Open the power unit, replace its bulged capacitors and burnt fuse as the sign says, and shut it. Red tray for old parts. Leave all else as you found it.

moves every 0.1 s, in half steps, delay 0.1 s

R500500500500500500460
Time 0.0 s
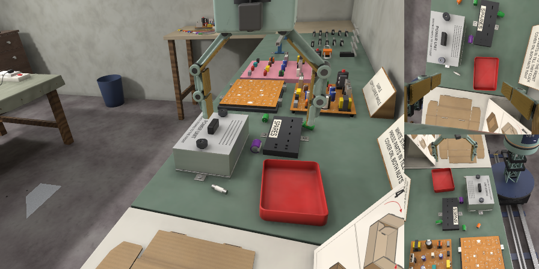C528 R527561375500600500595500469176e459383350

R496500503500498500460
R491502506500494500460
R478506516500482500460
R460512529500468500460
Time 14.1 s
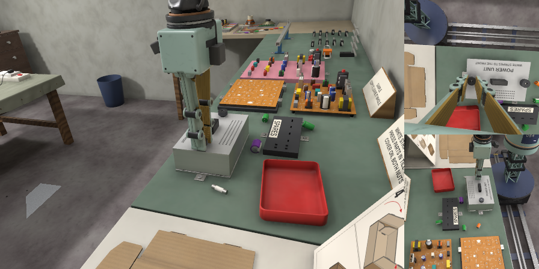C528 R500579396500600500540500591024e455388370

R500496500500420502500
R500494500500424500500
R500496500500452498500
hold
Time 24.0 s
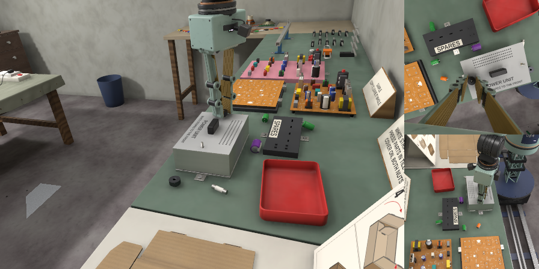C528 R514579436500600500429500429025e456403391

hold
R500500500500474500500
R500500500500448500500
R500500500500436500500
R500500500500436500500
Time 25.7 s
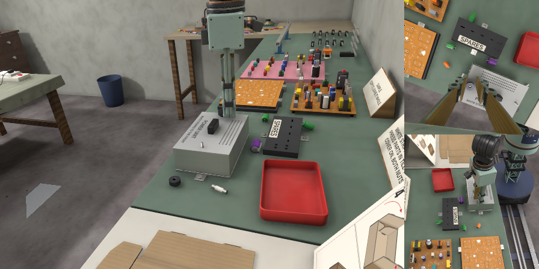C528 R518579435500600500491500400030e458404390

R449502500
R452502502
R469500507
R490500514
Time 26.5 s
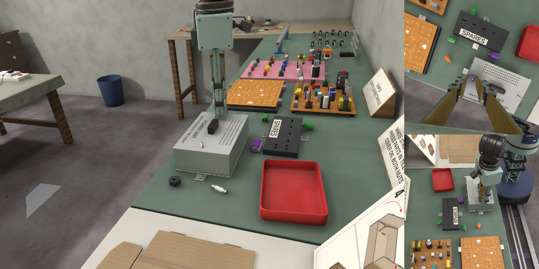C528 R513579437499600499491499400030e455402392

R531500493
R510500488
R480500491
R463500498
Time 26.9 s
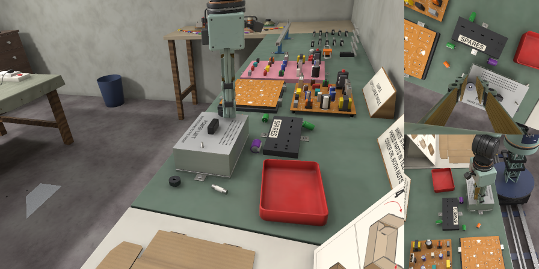C528 R518579435499600500491500400030e458405390

R451500500
R454500502
R471500507
R492500513
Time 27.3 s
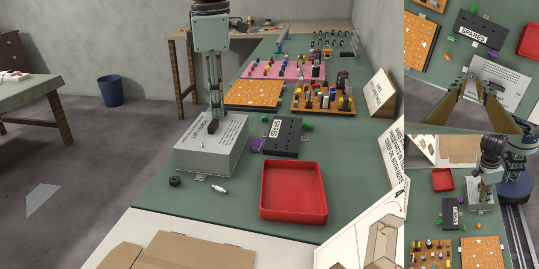C528 R509579436501600500491500400029e454401391

R518500511
R535500502
R549500500
R548500498
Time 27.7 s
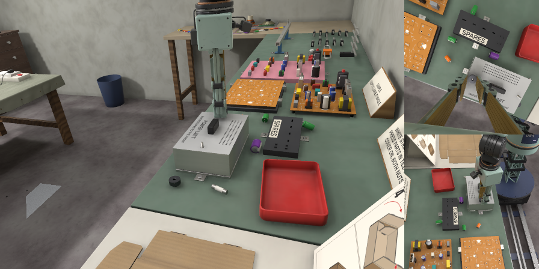C528 R513579437499600499491499400030e455402392

R531500493
R510500488
R480500491
R463500498
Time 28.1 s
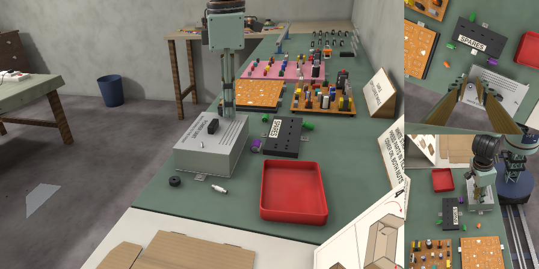C528 R518579435499600500491500400030e458405390

R452500502
R454500502
R471500507
R492500513
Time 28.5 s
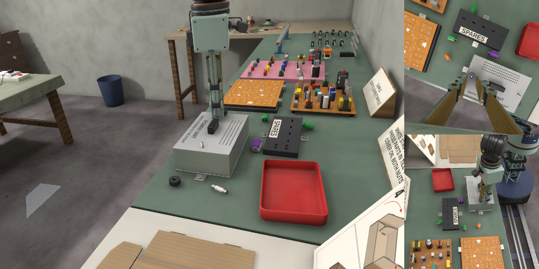C528 R509579436501600500491500400029e454401391

R518500511
R537500502
R551500500
R549500500
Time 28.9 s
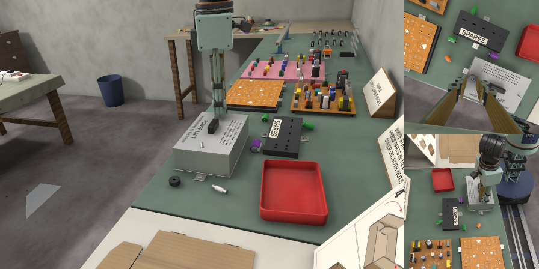C528 R513579437500600499491499400030e455402392

R531500493
R510500488
R482500491
R463498498
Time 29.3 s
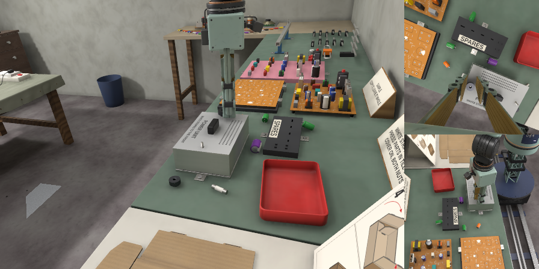C528 R518580435499600500491500400030e458405390

R451498500
R454498502
R471498509
R492500513
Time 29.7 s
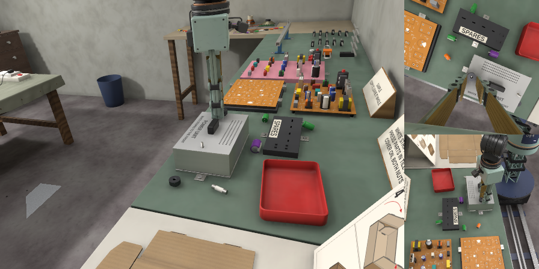C528 R509579436501600500491500400029e454401391

R518500509
R537502502
R551500500
R549500500
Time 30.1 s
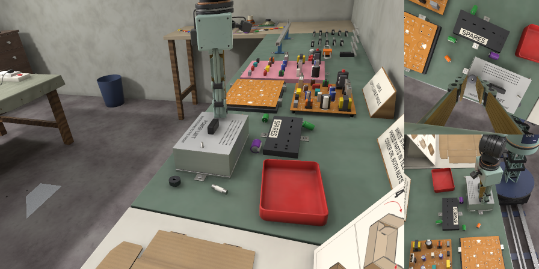C528 R513579437499600499491499400030e455402392

R531500493
R510500488
R482498491
R463498498
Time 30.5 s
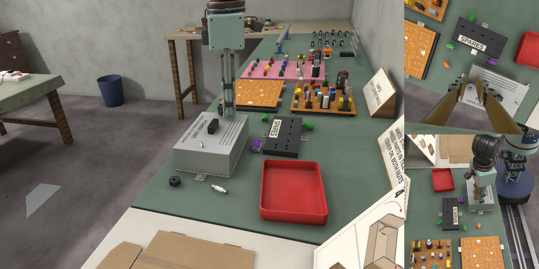C528 R518579435499600500491500400030e458405390

R451500500
R454500502
R471500507
R492500513
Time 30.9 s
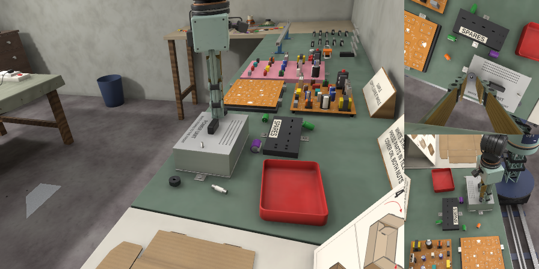C528 R509579436501600500491500400029e454401391

R518500511
R537500502
R549500500
R549500500
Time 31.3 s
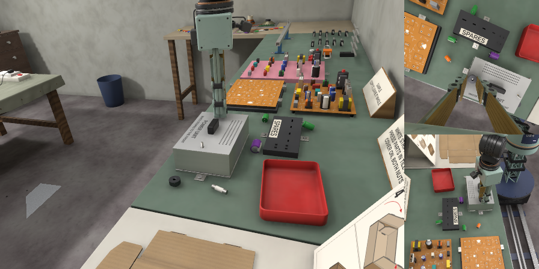C528 R513579437500600499491499400030e455402392

R533500501
hold
hold
hold
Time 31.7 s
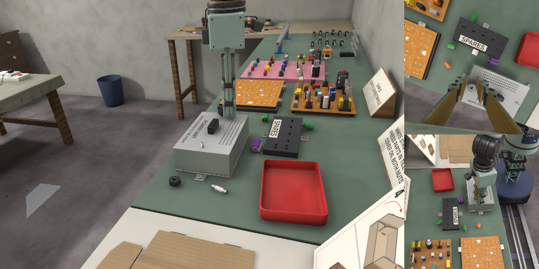C528 R519579437499600499491499400030e458405391

R499500496
R496500488
R480500489
R465500498
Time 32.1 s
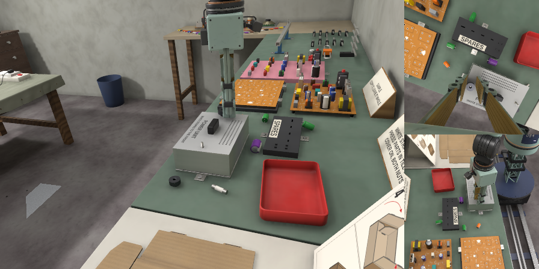C528 R518579435500600500491500400030e458404390

R451500500
R456500501
R488500502
R521500503
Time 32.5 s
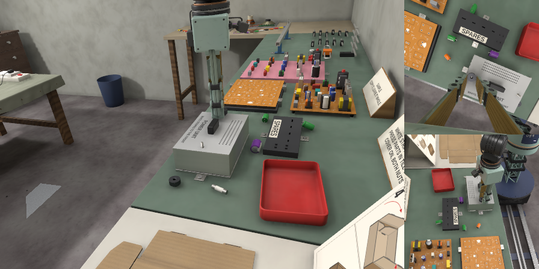C528 R510579436501600500491500400029e454401391

R529500501
hold
hold
hold
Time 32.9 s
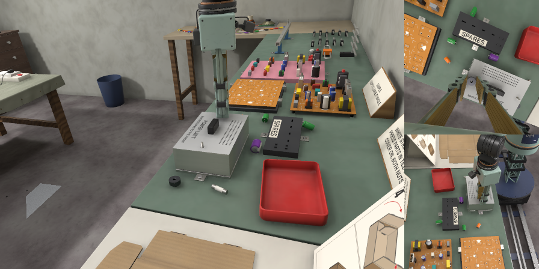C528 R514579436500600500491500400029e456403391

R500500500500500500485
hold
hold
hold
hold
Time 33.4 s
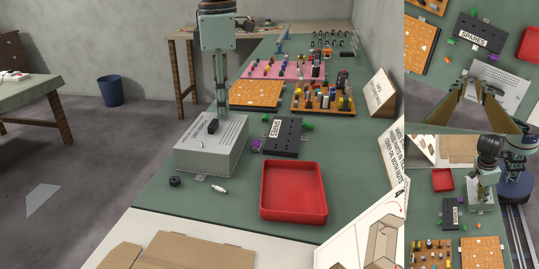C528 R514579436500600500491500400024e456403391

hold
R500500500500494500500
R500498500500466500500
R500498500502436500500
R500496500502422500500
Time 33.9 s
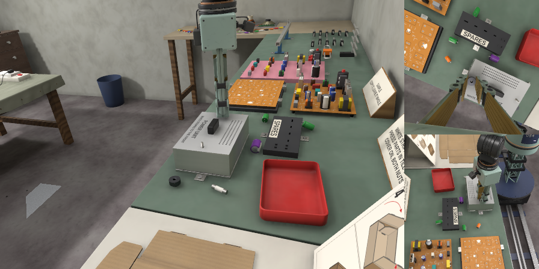C528 R514579436500600500501500400024e456403391

R500496500500424500500
R500494500500452500500
hold
R500496500500498500500
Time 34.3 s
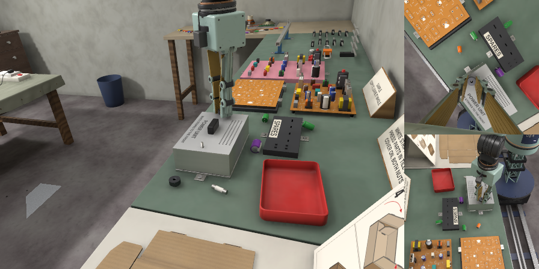C528 R514579436500600500548500412024e456402391

hold
R500496500500500500510
R500496500500500500505
hold
